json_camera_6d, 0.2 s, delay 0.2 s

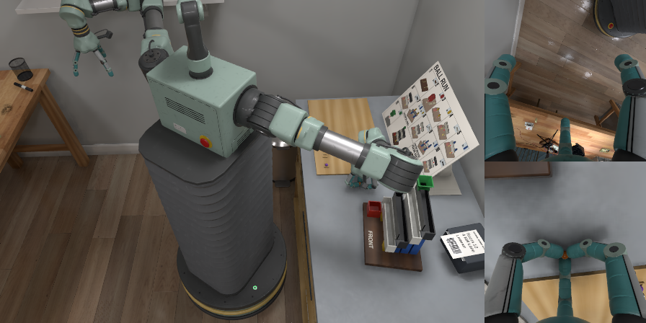R 431 86 1417, 7 64 77, -75 -47 47, 7, tips 0 -12 132, 10 5 132, -10 6 132. L -578 -376 1529, 7 64 76, 81 41 -42, 142, tips 0 82 147, 71 -41 147, -71 -41 147. Base. Camera 1170, -7 -64 -77
{"right": {"position": [0.431, 0.086, 1.417], "rotation": [-0.662, 0.605, -0.443, -0.746, -0.475, 0.466], "gripper": 0.007, "thumb": [0.000, -0.012, 0.132], "index": [0.010, 0.005, 0.132], "middle": [-0.010, 0.006, 0.132]}, "left": {"position": [-0.578, -0.376, 1.529], "rotation": [0.582, -0.648, 0.491, 0.810, 0.411, -0.419], "gripper": 0.142, "thumb": [0.000, 0.082, 0.147], "index": [0.071, -0.041, 0.147], "middle": [-0.071, -0.041, 0.147]}, "base": [0.000, 0.000, 0.000]}

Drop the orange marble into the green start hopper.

{"right": {"position": [0.431, 0.079, 1.409], "rotation": [-0.662, 0.604, -0.444, -0.747, -0.475, 0.466], "gripper": 0.000, "thumb": [0.000, -0.009, 0.130], "index": [0.006, 0.003, 0.130], "middle": [-0.006, 0.003, 0.130]}, "left": {"position": [-0.577, -0.376, 1.529], "rotation": [0.582, -0.648, 0.490, 0.810, 0.411, -0.418], "gripper": 0.142, "thumb": [0.000, 0.082, 0.147], "index": [0.071, -0.041, 0.147], "middle": [-0.071, -0.041, 0.147]}, "base": [0.000, 0.000, 0.000]}
